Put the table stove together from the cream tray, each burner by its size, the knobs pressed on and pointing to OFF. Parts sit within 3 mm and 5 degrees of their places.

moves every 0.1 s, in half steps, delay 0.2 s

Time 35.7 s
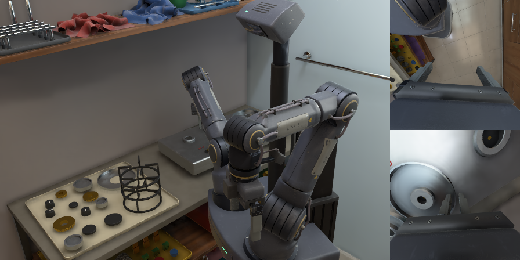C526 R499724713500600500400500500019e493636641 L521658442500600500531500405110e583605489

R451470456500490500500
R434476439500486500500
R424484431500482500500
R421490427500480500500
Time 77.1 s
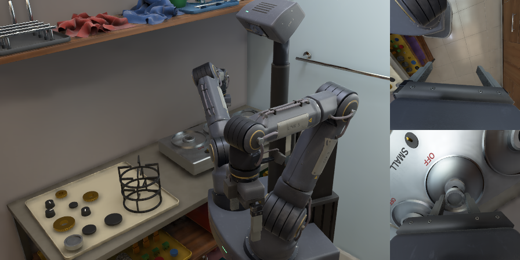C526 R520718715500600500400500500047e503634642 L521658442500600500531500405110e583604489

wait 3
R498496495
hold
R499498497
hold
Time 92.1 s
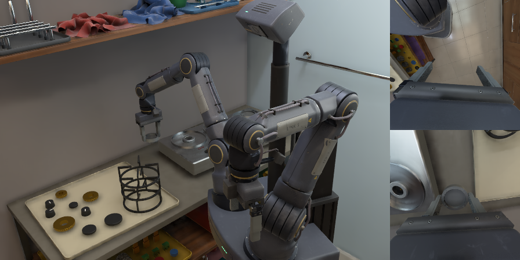C526 R442711663501600500416500446063e494614619 L520658442500600500531500405110e583605489

R587506552500518500500
R586506548500516500500
R581508539501512498500
R572508531501508498500
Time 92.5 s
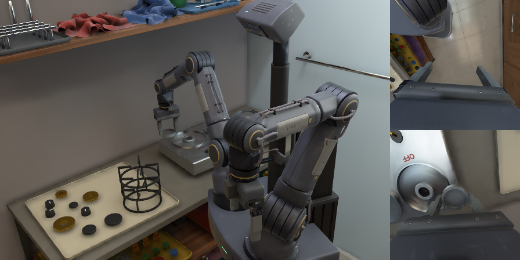C526 R460713677500600500408500460063e499614621 L521658442500600500531500405110e583605489

R558510521
R548510515
R531510508
R518510503
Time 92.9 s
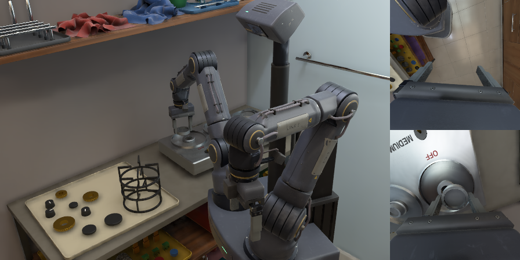C526 R476715684501600500406500466063e502615623 L521658442500600500531500405110e583605489

R509506499
hold
R501498498
hold
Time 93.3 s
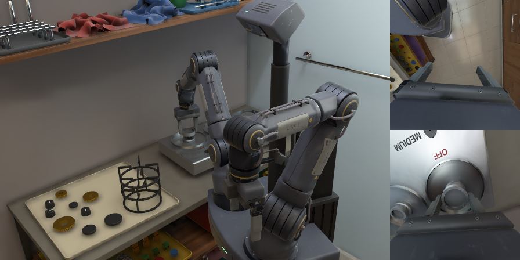C526 R481718686501600500406501466063e502615624 L521658442500600500531500405110e583605489

hold
hold
R499496497
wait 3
R501498498
hold
hold
R501500498
R501502498
R501504498
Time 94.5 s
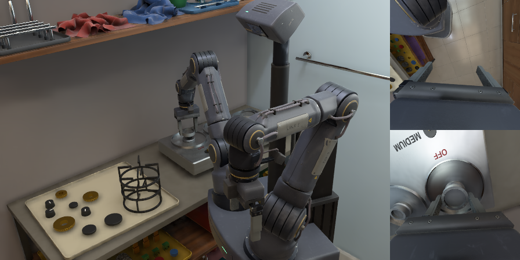C526 R481718686501600500406501466063e502615624 L521658442500600500531500405110e583605489

R501508498
R501510496
R501508496
R501508498
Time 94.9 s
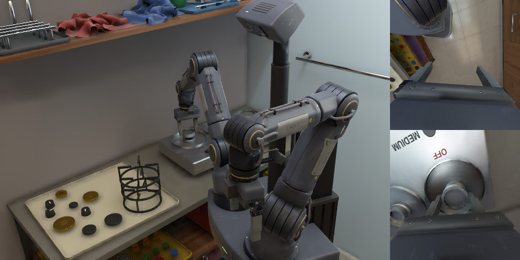C526 R481719686501600500406501466063e502616625 L521658442500600500531500405110e583605489

R501508498
R501510498
R501508498
R501504498
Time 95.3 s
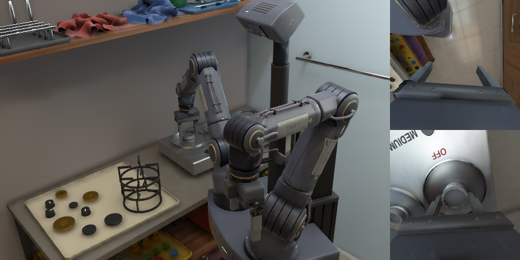C526 R481722685501600500406501466063e501617626 L521658442500600500531500405110e583605489

hold
R503500499
hold
R501502498500500500512
R501500498
R501498498
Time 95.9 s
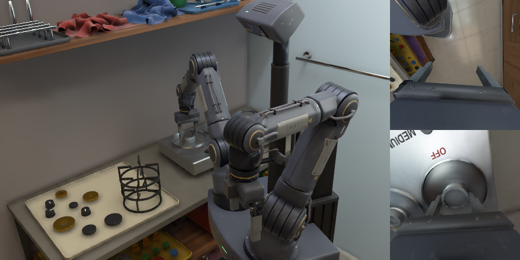C526 R481723685500600500406500466063e501617626 L521658442500600500531500405110e583605489

hold
hold
hold
R501480498500500500524
R499462497
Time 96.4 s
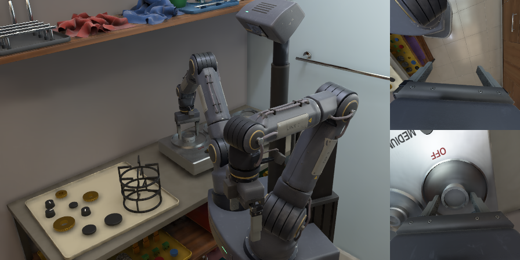C526 R481723685500600500406500466075e501617626 L521658442500600500531500405110e583605489

R490456494
R476464486502498501500
R451468476504492501500
R430474461504488501500
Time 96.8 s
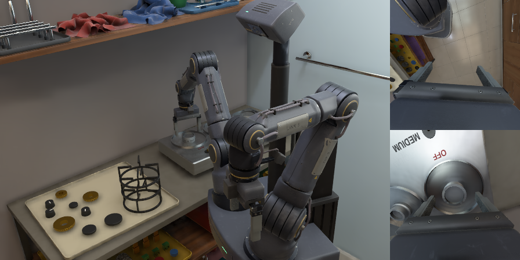C526 R480717685500600500406500466099e502615624 L521658442500600500531500405110e583605489

R416480451504484501500
R410486444504480501500
R414492441504478501500
R415494438505478504500e495496491
